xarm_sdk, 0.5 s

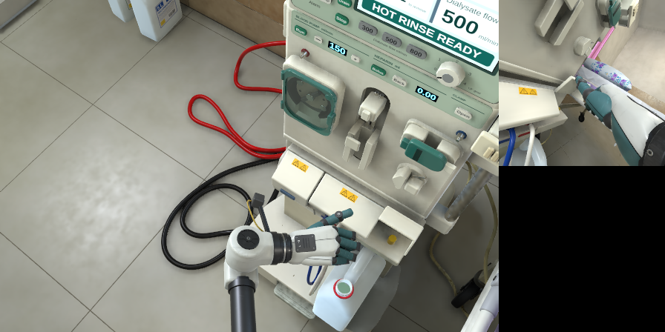R 386 -667 644, 1 -64 -77, -12 -76 63, 0, tips 65 95 80, 22 55 82, 5 56 86, -10 50 80, -30 44 66. Camera 55 -468 1662, 48 -2 -88, -14 -99 -5
arm.set_servo_cartesian([385.6, -666.7, 644.1, 140.5, -5.0, -4.7])
arm.set_gripper_position(0)
arm.move_thumb(64.8, 95.0, 79.8)
arm.move_index(22.4, 55.2, 82.3)
arm.move_middle(4.9, 56.3, 86.3)
arm.move_ring(-10.4, 49.6, 80.1)
arm.move_little(-29.9, 44.0, 65.8)

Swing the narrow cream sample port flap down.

arm.set_servo_cartesian([351.2, -745.5, 650.4, 139.7, -5.0, -9.9])
arm.move_thumb(64.2, 94.9, 80.2)
arm.move_index(22.2, 55.9, 82.8)
arm.move_middle(4.8, 56.4, 86.4)
arm.move_ring(-7.5, 49.9, 79.8)
arm.move_little(-32.8, 46.0, 67.7)
